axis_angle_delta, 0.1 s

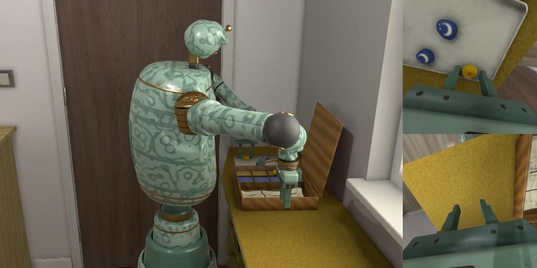R 369 -215 138, 0 1 -100, 0 100 1, 46. L 331 454 24, 0 1 -100, -100 1 0, 45. Base. Camera 55 -1457 808, 3 94 -33, 100 -3 0

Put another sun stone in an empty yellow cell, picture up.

right position: 0.0 0.0 0.0
left position: 0.0 0.0 0.0; gripper: 1.6
base: 0.0 0.0 0.0
